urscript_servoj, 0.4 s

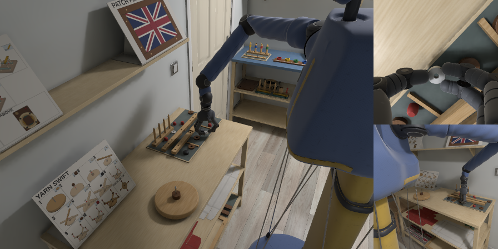R joints 81 55 -121 106 -54 -15 112, 604 -392 38, -1 0 -100, 90 43 0, 18, tips 0 -22 158, 15 19 160, -15 19 160. Torso joints 936. Base. Camera 283 993 1112, 25 -78 -58, -96 -28 -4
servoj([1.4141, 0.9601, -2.1114, 1.8557, -0.9482, -0.2643, 1.9613])
rq_move(225)
set_thumb([0.000, -0.022, 0.158])
set_index([0.015, 0.019, 0.160])
set_middle([-0.015, 0.019, 0.160])
set_torso([0.936])
set_base([0.000, 0.000, 0.0000])

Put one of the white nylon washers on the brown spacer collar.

servoj([1.4370, 0.8042, -2.0794, 1.9209, -1.0289, -0.2885, 2.1480])
rq_move(250)
set_thumb([0.000, -0.019, 0.157])
set_index([0.015, 0.016, 0.159])
set_middle([-0.015, 0.016, 0.159])
set_torso([0.938])
set_base([0.000, 0.000, -0.0006])
